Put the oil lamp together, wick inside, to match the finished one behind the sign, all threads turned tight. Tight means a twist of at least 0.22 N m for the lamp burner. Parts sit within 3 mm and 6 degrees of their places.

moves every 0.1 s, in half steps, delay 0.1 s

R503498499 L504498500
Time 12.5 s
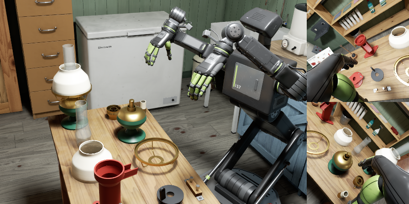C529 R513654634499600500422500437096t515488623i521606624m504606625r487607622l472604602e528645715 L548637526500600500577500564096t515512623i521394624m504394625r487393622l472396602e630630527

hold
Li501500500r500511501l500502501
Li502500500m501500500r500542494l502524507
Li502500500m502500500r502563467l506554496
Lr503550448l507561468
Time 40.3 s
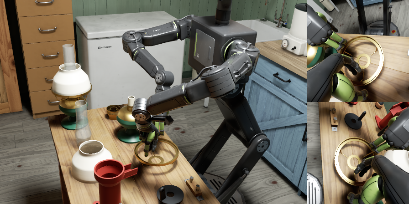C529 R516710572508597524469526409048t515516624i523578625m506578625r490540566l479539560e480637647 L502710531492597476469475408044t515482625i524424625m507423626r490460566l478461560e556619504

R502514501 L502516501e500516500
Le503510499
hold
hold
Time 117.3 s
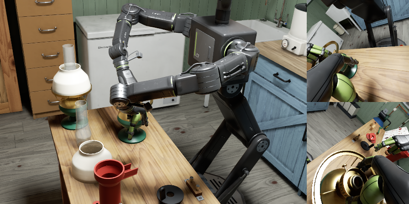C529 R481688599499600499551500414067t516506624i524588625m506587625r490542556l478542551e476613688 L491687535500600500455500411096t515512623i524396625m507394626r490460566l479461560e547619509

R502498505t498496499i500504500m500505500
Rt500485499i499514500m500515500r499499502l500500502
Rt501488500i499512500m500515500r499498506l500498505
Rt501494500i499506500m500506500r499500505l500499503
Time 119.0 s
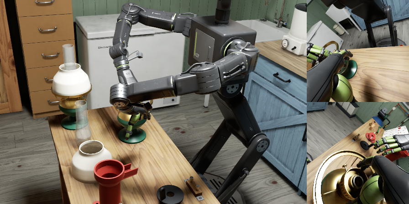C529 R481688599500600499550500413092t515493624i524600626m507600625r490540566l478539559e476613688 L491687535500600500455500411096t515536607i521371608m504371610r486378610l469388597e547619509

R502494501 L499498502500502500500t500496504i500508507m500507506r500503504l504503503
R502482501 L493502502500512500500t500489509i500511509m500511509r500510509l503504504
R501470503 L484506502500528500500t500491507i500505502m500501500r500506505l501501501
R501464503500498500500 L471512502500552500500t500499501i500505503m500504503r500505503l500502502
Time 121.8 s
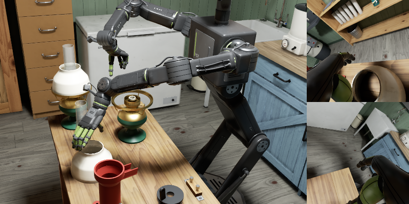C529 R460674650501600500547499588092t515493624i524600625m507600625r490540566l478539559e479604690 L442699534500600500558500581096t515525616i521382616m504381617r487381614l471384594e526623533

L504498500500500500500
hold
L503498499
hold
Li500501501m500500501r500501501l500501501
L504504500t500495503i500505503m500504503r500505503l500505504
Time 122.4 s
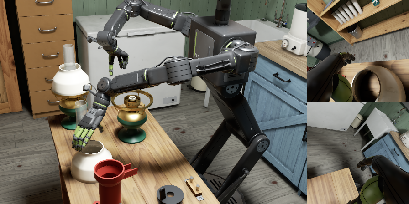C529 R460674650501600500547500588092t515493624i524600625m507600625r490540566l478539559e479604690 L442699534500600500558500582096t515525616i521382616m504381617r487381614l471384594e526623533

L508516501i500506504r500505503
L508528501i500506503m500506503r500505503l500505504
L506534500i500505503m500505503r500504503l500505504
L504534501t500499501i500505503m500504503r500504503
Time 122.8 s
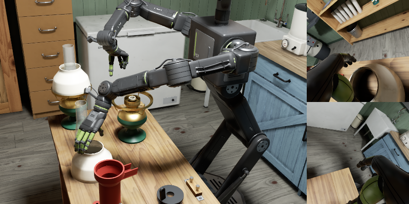C529 R460674650501600500547500588092t515493624i524600625m507600625r490540566l478539559e479604690 L443704535500600500558500582096t515520619i521388620m504387621r488386618l471390598e526625533

L504530501t500498501m500504503r500505503l501507505
L503518499i500505503m500505503r500506502
Lt500495503i500505502m500506502r500506502
Lm500506501
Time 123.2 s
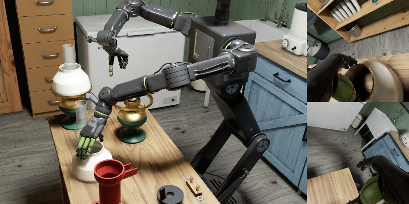C529 R460674650501600500547500588092t515493624i524600625m507600625r490540566l478539559e479604690 L443710535500600500558500582096t515518620i521394624m504392625r488393621l472397603e525629535

L504498500t500496502i500503501m500505500r500506500
Lt500494502i500504501m500505500
Li500507501m500505500r500504500l500497498
Li500502500m500505500r500505500
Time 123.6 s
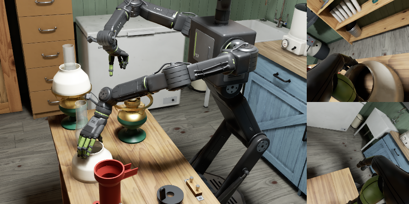C529 R460674650501600500547500588092t515493624i524600625m507600625r490540566l478539559e479604690 L443710535500600500558500582096t515511623i521398625m504399625r488400621l472398603e525629534

Lt500491501m500499500r500506500l500497498
Lt500486503i500504501m500502500r500504500l500498499
Lt501471503i500514502m500508500
Lt501458500i499524502m500515500r500506501l500501500
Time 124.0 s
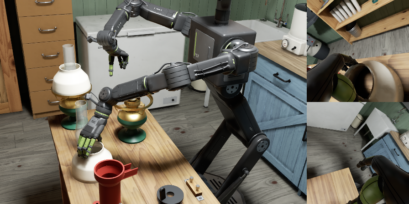C529 R460674650501600500547500588092t515493624i524600625m507600625r490540566l478539559e479604690 L443710535500600500558500582092t515507624i521400625m504399625r488404621l472394601e525629534

Lt501455499i499525502m500515500r500507501l500503502
Lt501455498i499525502m500516500l500501501
hold
L503494499i499526502m501516500l500501501
L503490499l500502501
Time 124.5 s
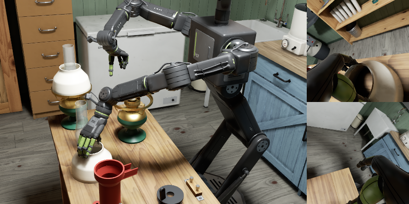C529 R460674650501600500547500588092t515493624i524600625m507600625r490540566l478539559e479604690 L443710535500600500558500581089t516504625i521401625m503400625r487404622l472396602e525629535

L503480499
L503466499
L503448499t499457498r501507500l500498499
L502436501
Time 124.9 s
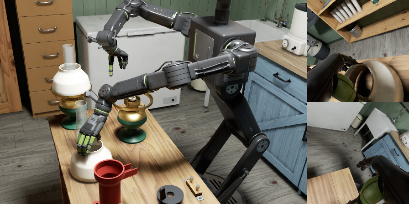C529 R460674650501600500547499588092t515493624i524600625m507600625r490540566l478539559e479604690 L443706535500600500558500582089t516504625i521400625m504400625r487404622l472397603e526627534

L502432501
L502442501l500501501
L504466500
hold
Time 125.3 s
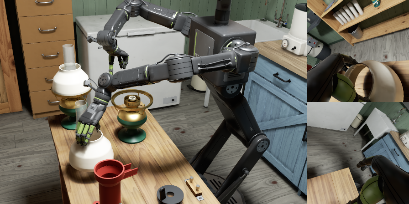C529 R460674650501600500547500588092t515493624i524600625m507600625r490540566l478539559e479604690 L443694535500600500558500582089t516504625i521401625m504400625r487404622l472396603e527620531

hold
L502492501
L506478507500502500500
L510458513500504500500
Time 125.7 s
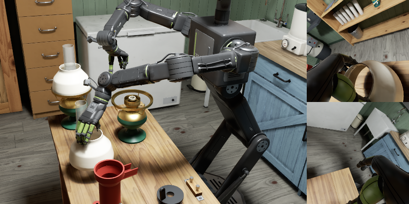C529 R460674650501600500547499588092t515493624i524600625m507600625r490540566l478539559e479604690 L443693535500600500558500582089t516504625i521401625m504400625r487404622l472397603e527619531

L519430523500510500500
L528404533500516500500t498458498r502508501
L535388537500520500500
L539386539500522500500
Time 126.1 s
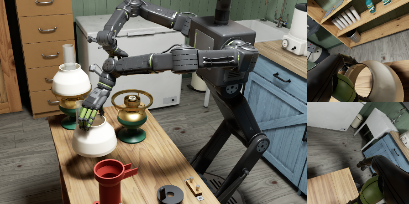C529 R460674650501600500547499588092t515493624i524600625m507600625r490540566l478539559e479604690 L447678541500600500565500576089t515504625i522401625m504400625r487404622l472397603e531611528

L544388545500526500500
L550396554501528498500
L557414569501528498500
L560434584501528498500t500457498r501507500
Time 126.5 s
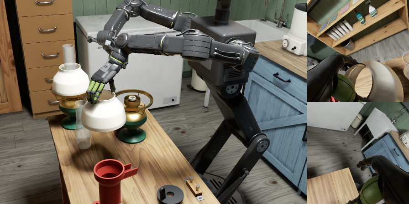C529 R460674650501600500547499588092t515493624i524600625m507600625r490540566l478539559e479604690 L457655551500600500578500562089t514504624i522401625m504400625r488404622l472397603e539597523

L560460599500528500500e508466512
L558482609502526501500e496474522
L554500614503526499500e483484532
L550510612501524498500
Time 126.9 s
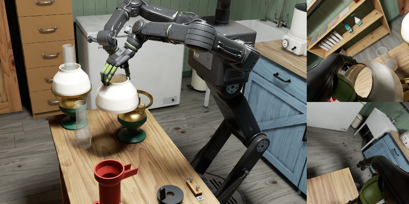C529 R460674650501600500547499588092t515493624i524600625m507600625r490540566l478539559e479604690 L469649573499600500589501545089t514504625i522401625m504400625r488404622l472397603e541589525

L548516607501522498500
L547518598500518500500t501458498i497526501m501517500r501508501
L538514573500512500500
L526508544500506500500
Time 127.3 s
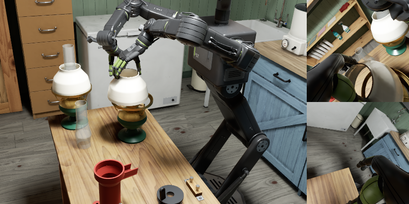C529 R460674650501600500547499588092t515493624i524600625m507600625r490540566l478539559e479604690 L478653595500600500595500531089t514505624i521401625m504400625r487404622l472397603e536587534

L514502518503504499500
hold
hold
hold
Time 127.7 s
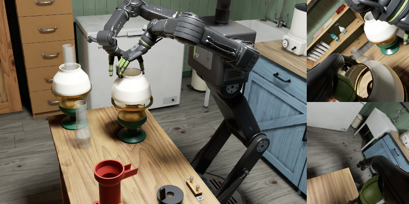C529 R460674650501600500547500588092t515493624i524600625m507600625r490540566l478539559e479604690 L481655599500600501596500529089t514505624i521402625m504400625r487405622l472397603e534588537

L506502500497500501500
L508510501496500500500
L509516499
L507516498
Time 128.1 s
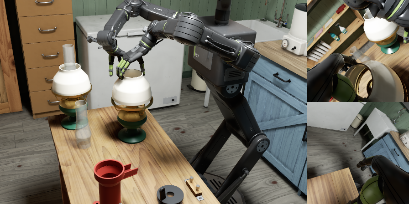C529 R460674650501600500547500588092t515493624i524600625m507600625r490540566l478539559e479604690 L481657599500600499596500529089t514505624i521402625m504400625r487405622l472397603e533588538

L505516498
L503514499
L503510499
L503506499t502457498r501506500
